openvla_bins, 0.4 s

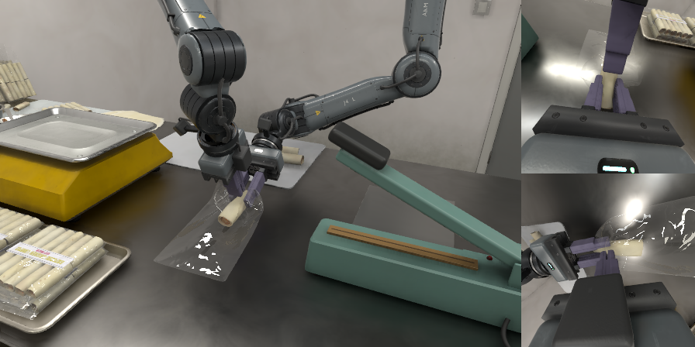R -48 28 773, 16 64 75, -37 75 -55, 2. L -39 50 806, -36 78 -51, -91 -18 37, 23. Base. Camera 433, 1 -90 -43

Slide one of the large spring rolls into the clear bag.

128 128 128 128 128 128 0 131 132 137 120 126 132 56 128 128 128
